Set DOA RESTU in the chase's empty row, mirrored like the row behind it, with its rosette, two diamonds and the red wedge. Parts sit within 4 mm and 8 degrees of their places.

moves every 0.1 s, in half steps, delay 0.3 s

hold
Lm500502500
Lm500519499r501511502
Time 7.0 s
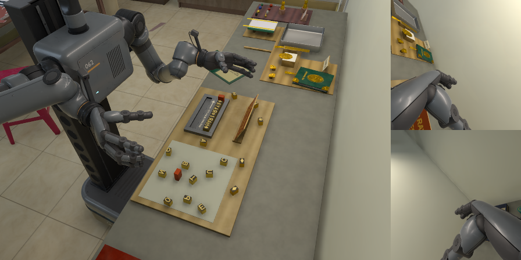C547 R468618362599512495495496400096t517487622i529606624m506607625r482607621e337622368 L532647460550494414416474453096t517513622i529394624m506393625r482393621e446705541

Lm500544486r504542495
Li500501500m500555464r505563468
Lm500542457r504552450
Lm500519469r501524456
hold
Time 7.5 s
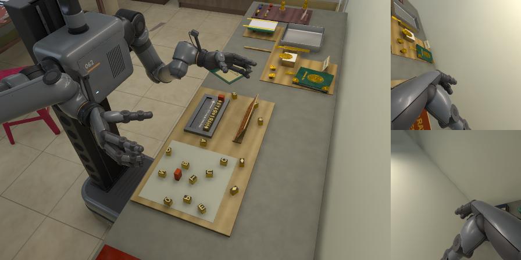C547 R468618362599512494495496400096t517487622i529606624m506607625r482607621e337622368 L532648460550494414416474453076t517513622i529395624m506446601r487449604e446705541

Lm500501494r500501493
Li500501501m500500495r500499495
L500500496t500494502i499511502r500499496
L499498492t500489502i498516502
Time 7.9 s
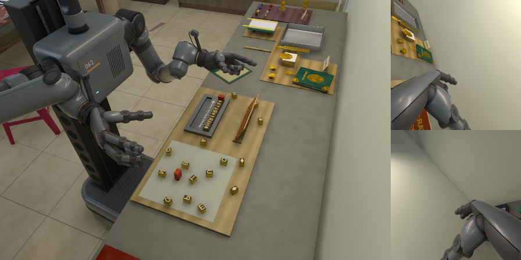C547 R468618362599512494495496400096t517487622i529606624m506607625r482607621e337622368 L532647460550494414416474453071t517513622i529395624m506456578r487461570e446705541

L499498492t500488501i499514500
L500498496t500488500i499509499
Lt500490500i499509500
Lt500488500i499512500
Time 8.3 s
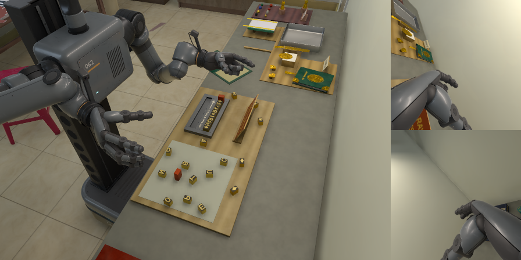C547 R468618362599512494495496400096t517487622i529606624m506607625r482607621e337622368 L532647458550494414416475453053t517503624i527410625m506456575r487460567e447705540

Lt500488500i499512500
R500498500 L500498500t500490500i499510500
R500490500e500492500 L500492500t500491500e500490500
R500478500e500478500 L500478500t500493500e500478502
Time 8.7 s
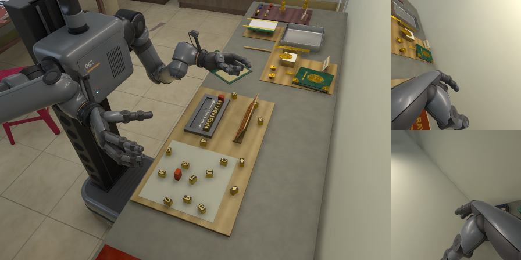C547 R468618362599512494495496400096t517487622i529606624m506607625r482607621e337622368 L532647458550494414416474453031t517488624i526425625m506456575r487460567e447705540

R500466500e500464500 L500466500t500497499i499508498e500464502
R500456502e500458500 L500456500t500502500i500501500e502458500
R500448502e500456500 L500448500t500498500e506456495
R500450500e500458500 L500448500t500487498i499510498m500500498r500500499e506458495
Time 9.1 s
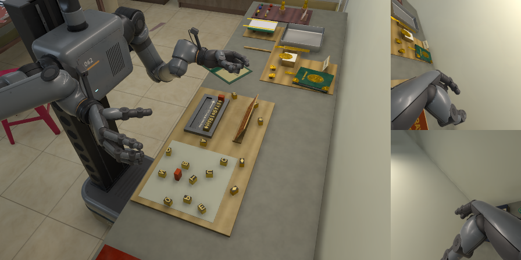C547 R468612362599512494495496400096t517487622i529606624m506607625r482607621e338617368 L532641458550494414416474453020t517480623i525432624m506456575r487460567e448700540

R500456500e500458500 L500456500t502474494i498523492m500500497r500500497e502458498
R500460500e498460500 L500460500t500501500i500497500m500500501r500500501e498460500
R500460500e498460500 L500460502m500500502r500500501e498460500
R498460500e498460500 L500460502e500460500
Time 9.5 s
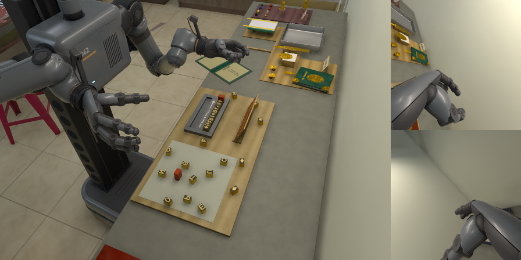C547 R468601362599512494495496400096t517487622i529606624m506607625r482607621e338608368 L532631458550494414416474453000t518465621i524446620m506456573r487460565e449691539

R498460500e500460500 L500460500e500460500
R500458500e500460500 L500458500e500458500
R500458500e500458500 L500458500e500458500
R500460500e500458500 L500462500e498460502
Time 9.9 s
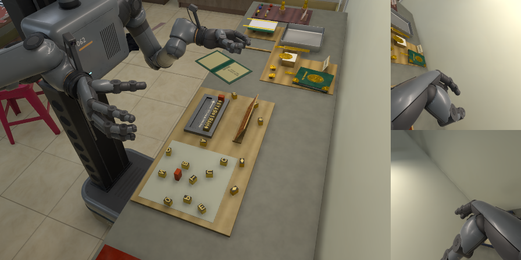C547 R467592362599512494495496400096t517487622i529606624m506607625r482607621e338599368 L532621458550494414416475453019t517478623i526430625m506456575r487460566e449682539

R500462502e500458500 L500462500e498460502
R500462502e500460500 L500464500e496460502
R500470500e500460500 L500470500e490460505
R500484500e500474500 L500482500e492474505
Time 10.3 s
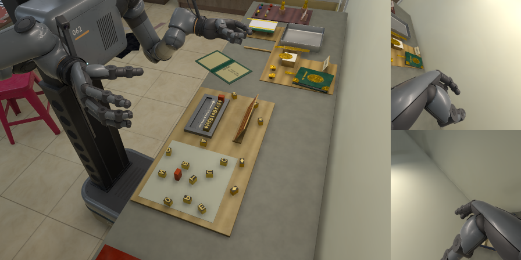C547 R467583362599512495495495400096t517487622i529606624m506607625r482607621e338590368 L532613458550494414416475453019t517479623i526430625m506456575r487460566e448673539

R500496500 L498494500
hold
hold
hold
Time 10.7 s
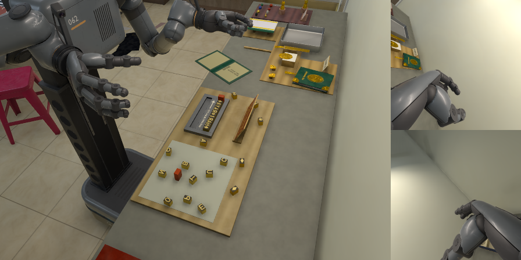C547 R467581363599512494495496400096t517487622i529606624m506607625r482607621e337584368 L531610458550494414416475453019t517479623i526430625m506456575r487460566e447667540

hold
B502500497
B508500487
B514500477
R504502496 B514500477
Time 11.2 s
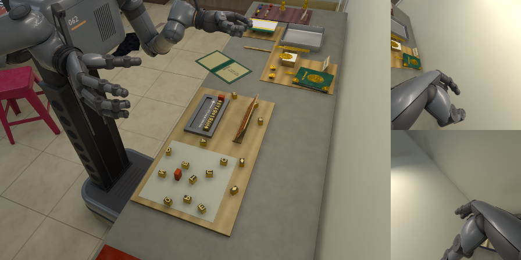C547 R467580362599512494495495400096t517487622i529606624m506607625r482607621e338584368 L531610458550493414415475453019t517479623i526430625m506456575r487460566e447667540

hold
hold
hold
R495494509
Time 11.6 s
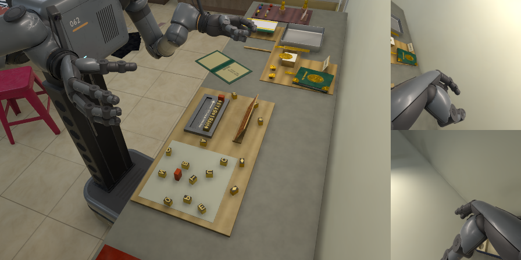C547 R466581355599513489489496401096t517487622i529606623m506607625r482607621e335585368 L535610447545494411413474458019t517479623i526430625m506456575r487460566e455667534

hold
hold
hold
hold
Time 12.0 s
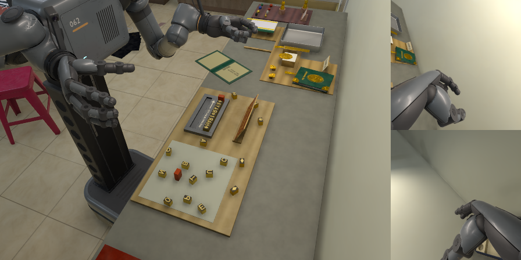C547 R465580357599512489490495401096t517487622i529606623m506607625r482607621e336584368 L534609449545493411413475457019t517479623i526430625m506456575r487460566e454667534

hold
hold
hold
L502502496502502500500
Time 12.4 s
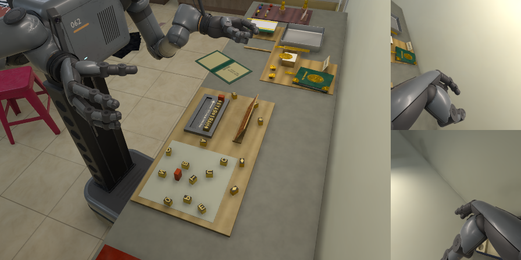C547 R465580356599512489490495401096t517487622i529606623m506607625r482607621e336584368 L534610448546493411413475457019t517479623i526430625m506456575r487460566e454667534

L501506490506504499500
L500510484512506497500e505500493
L501514474516508496500e507500489
L502520466520512496500e513498489
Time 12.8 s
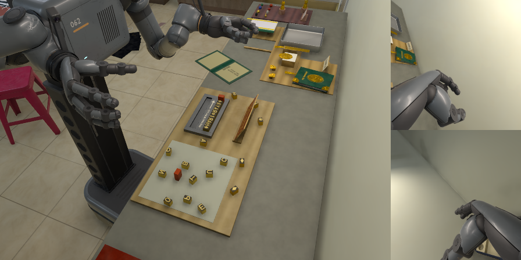C547 R465580356599512489490496401096t517487622i529606623m506607625r482607621e336584368 L534610447544495410413476458019t517479623i526430625m506456575r487460566e455667535

L501526458526516495500e517498490
L499530452531520493500e519498488
L498534446535522490500e523496485
L496538442537526488500e525494485
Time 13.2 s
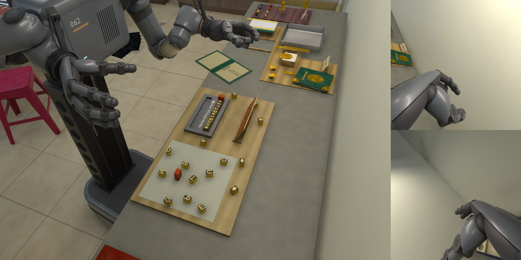C547 R465580356599512489490496401096t517487622i529606623m506607625r482607621e336584368 L534615440536508407408485463019t517479623i526430625m506456575r487460566e457667532

L493542438538528484500e526494483
L491544437542532481500e528492481
L491548435544536479500e532490478
L487548437544540477500e534488478
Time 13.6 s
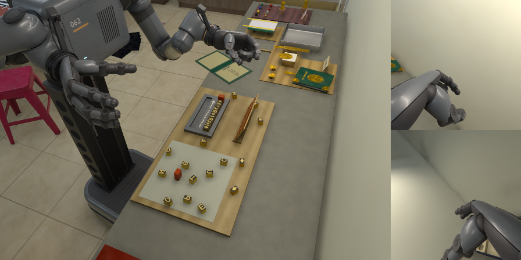C547 R465580356599512489490496401096t517487622i529606623m506607625r482607621e336584368 L533624427520531407402502479019t517479623i526430625m506456575r487460566e463666529

L485550437545542473500e534486476
L483548439543544469500e533484474
L484548441541548467500e535482474
L482548446541550465500e535480474
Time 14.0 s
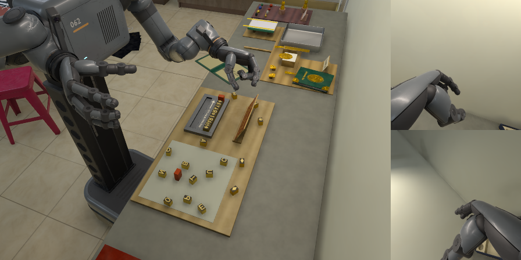C547 R465580356599512489490496401096t517487622i529606623m506607625r482607621e336584368 L529636413503559419403522513019t517479623i526430625m506456575r487460566e470663523

L482546450538552464500e535478472
L485542453534554462500e535478472
L487538457530554463500e533476472
L490534463528554461500e531474472
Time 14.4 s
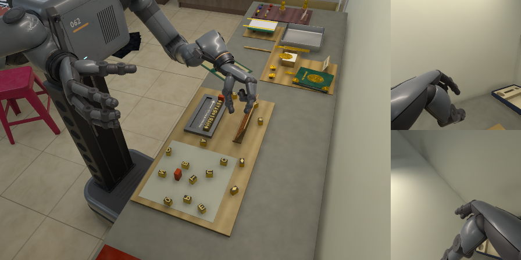C547 R465580356599512489490496401096t517487622i529606623m506607625r482607621e336584368 L525648402495581442424535555019t517479623i526430625m506456575r487460566e477659518

L490530465524554461500e531474472
L492526467520552462500e529474475
L497522470516550462500e527472475
L497518474512550462500e526472477
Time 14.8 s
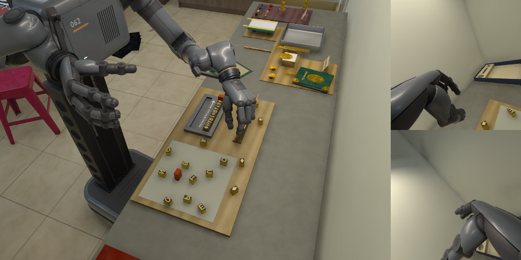C547 R465580356599512489490496401096t517487622i529606623m506607625r482607621e336584368 L523656395500592460459536584019t517479623i526430625m506456575r487460566e485653511

L499514476508548465500e524472477
L501510476506544467500e522472478
L504506477503542468500e520474478
L504502479501540470500e516476482
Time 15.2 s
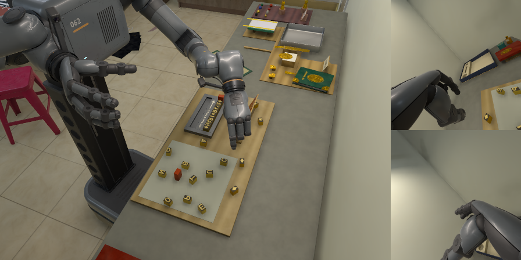C547 R465580356599512489490496401096t517487622i529606623m506607625r482607621e336584368 L523660389513594468503531595019t517479623i526430625m506456575r487460566e490647506

L504500481501536474500
L504498483499532476500
L504498485498528478500
L505496487496522482500
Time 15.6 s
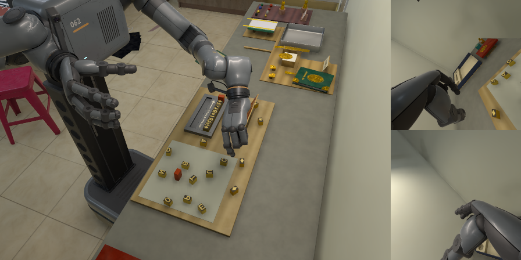C547 R465580356599512489490496401096t517487622i529606623m506607625r482607621e336584368 L524662383525590464543523588019t517479623i526430625m506456575r487460566e494641501

L503496488496518484500
L503496490498516486500
L503496494499512490500
L502498496497508494500
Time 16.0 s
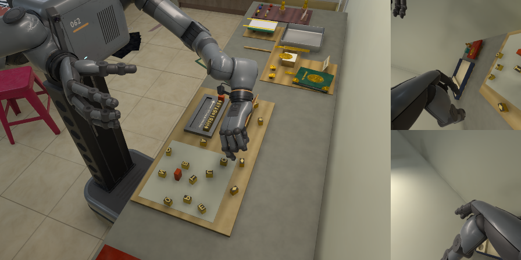C547 R465580356599512489490496401096t517487622i529606623m506607625r482607621e336584368 L526661380530586458559518579019t517479623i526430625m506456575r487460566e496638499

hold
L500498500500502498500
hold
L500500500
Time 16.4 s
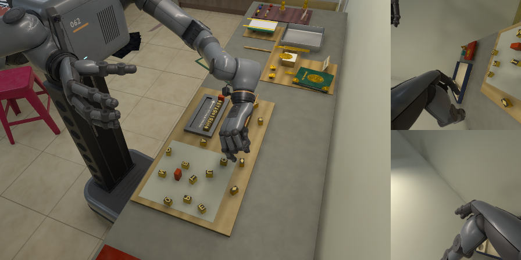C547 R465580356599512489490496401096t517487622i529606623m506607625r482607621e336584368 L526660379532583454566515573019t517479623i526430625m506456575r487460566e497636498

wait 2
L498500500
L496500498500500502500
L492504497
L491510495500500502500
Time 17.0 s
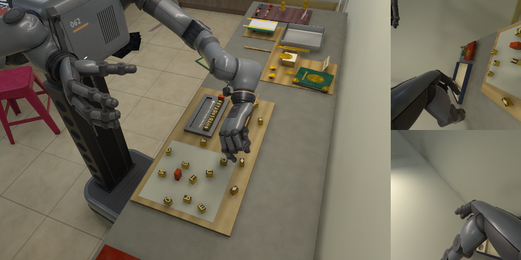C547 R465580356599512489490496401096t517487622i529606623m506607625r482607621e336584368 L526660378532583454567514573019t517479623i526430625m506456575r487460566e497636498

L491524495
L496538496
L498552498
L498562500
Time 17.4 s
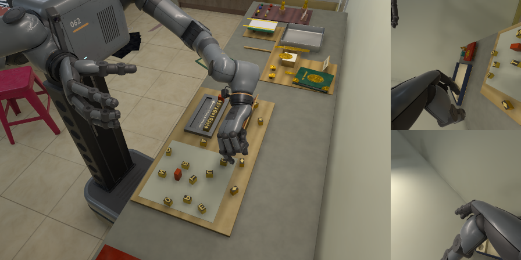C547 R465580356599512489490496401096t517487622i529606623m506607625r482607621e336584368 L524663378531583454567515573019t517479623i526430625m506456575r487460566e496637497

L500568502
L500568500
L498568500
L500566500
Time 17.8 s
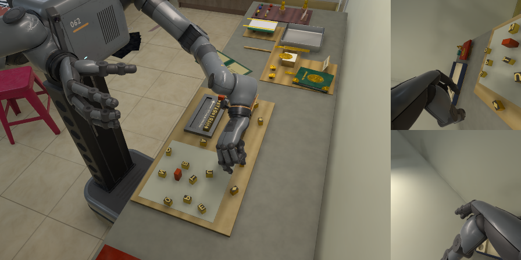C547 R465580356599512489490496401096t517487622i529606623m506607625r482607621e336584368 L524678377531583454567515573019t517479623i526430625m506456575r487460566e493641497

L500560500
L498550500
L500534502
L500518502
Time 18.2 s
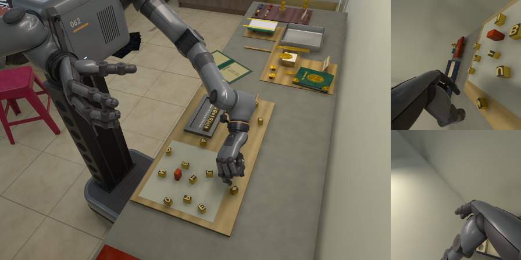C547 R465580356599512489490496401096t517487622i529606623m506607625r482607621e336584368 L524690377531583454567515573019t517479623i526430625m506456575r487460566e490643495

L500508500
L500502500
hold
hold
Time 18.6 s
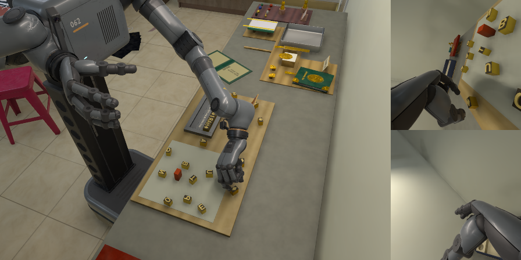C547 R465580356599512489490496401096t517487622i529606623m506607625r482607621e336584368 L524696377531583454567515573019t517479623i526430625m506456575r487460566e488644494

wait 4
L500510502
L500520502
L498526500
L500526500
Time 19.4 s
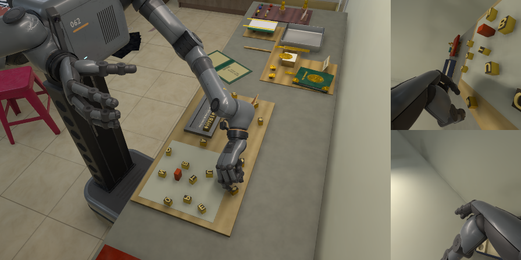C547 R465580356599512489490496401096t517487622i529606623m506607625r482607621e336584368 L524696378531583454567515573019t517479623i526430625m506456575r487460566e488644494

L500520500
L500512500
L500506500
hold
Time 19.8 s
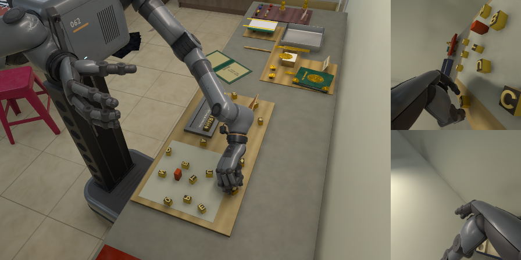C547 R465580356599512489490496401096t517487622i529606623m506607625r482607621e336584368 L524702378531583454567515573019t517479623i526430625m506456575r487460566e487645492

hold
Lt500497500i500502500
Lt500495500i500504500
hold
Lt500496500i500504500
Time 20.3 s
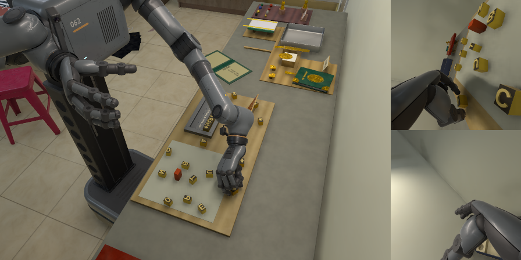C547 R465580356599512489490496401096t517487622i529606623m506607625r482607621e336584368 L524702378531583454567515573019t517478623i526430625m506456575r487460566e487645492

Lt500497500i500504500
Lt500497500i500504500
Lt500497500i500504500
Lt500499500i500502500
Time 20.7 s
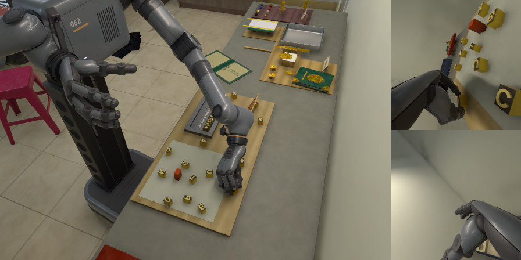C547 R465580356599512489490496401096t517487622i529606623m506607625r482607621e336584368 L524702378531583454567515573010t517473623i525436625m506456575r487460566e487645492

L500498500t501497499i500503499m500500497r500500498
L498490502502502500500r500500497
L498480504t501494499i500505499m500500497
L494462517500506500500t500494499m500500497r500500497
L488446534498512500500t500495499m500500497r500500497
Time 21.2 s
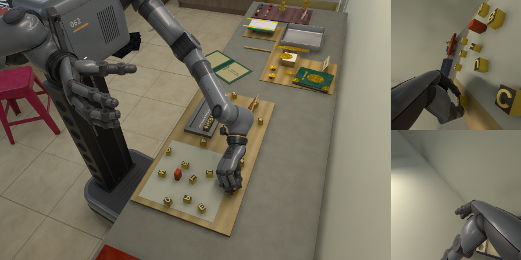C547 R465580356599512489490496401096t517487622i529606623m506607625r482607621e336584368 L524702378531584455567515573010t517473623i525436625m506456573r487460565e487645492

L478434555500520498500m500500497
L470432574500528500500
L465436584500532502500e525494578
L465446586500534502500e520490574
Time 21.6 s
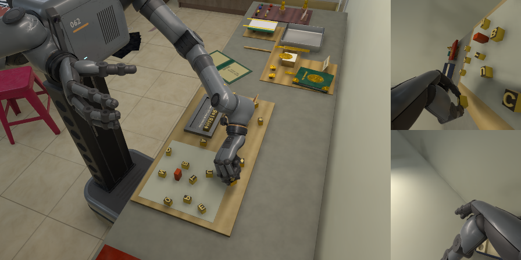C547 R465580356599512489490496401096t517487622i529606623m506607625r482607621e336584368 L521691384528583452573514566009t517472623i525436625m506456569r487460561e490646502

L463464588500536500500
L463480588500536500500
L461492589500536502500
L461498589500536502500
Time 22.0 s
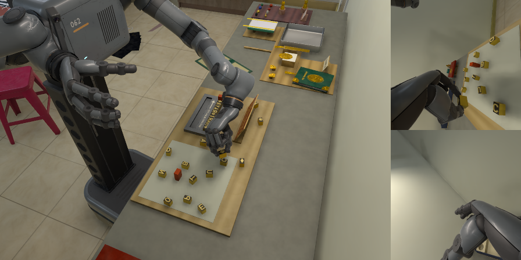C547 R465580356599512489490496401096t517487622i529606623m506607625r482607621e336584368 L511679406513583446589514543009t517472623i525436625m506456568r487460561e494645519

L463504588500536502500
L463510586500536502500
L463522586500534502500
L463532586500534500500
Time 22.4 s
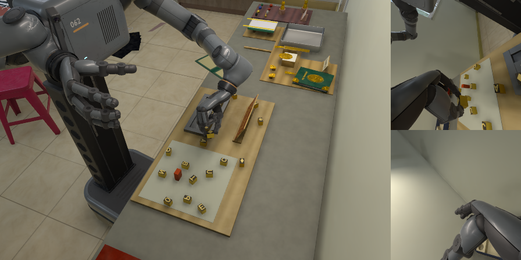C547 R465580356599512489490496401096t517487622i529606623m506607625r482607621e336584368 L504679422500583444596514522009t517472623i525436625m506456568r487460561e493644532

L465542582500534500500
L468548576502532502500
L474546559502524502500
L482538540500516502500
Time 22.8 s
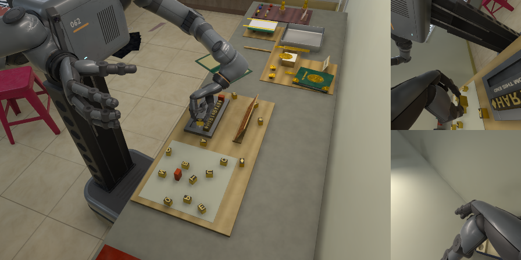C547 R465580356599512489490495401096t517487622i529606623m506607625r482607621e336584368 L494686443485583446599514494009t517472623i525436625m506456568r487460561e489644542

L490526519500508500500
L497516506
hold
hold
